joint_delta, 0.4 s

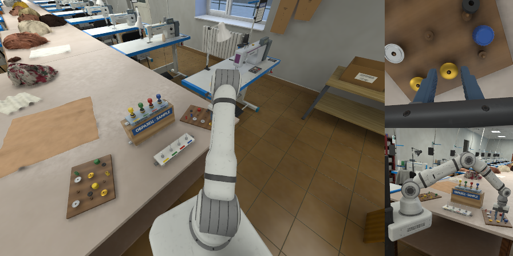R joints 35 54 75 0 51 -52, 597 -375 40, -1 0 -100, 30 -95 0, 36. Torso joints 488. Base. Camera -5 113 730, 61 -32 -73, -46 -89 0

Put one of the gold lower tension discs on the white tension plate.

R500508499500492500500 B500500500
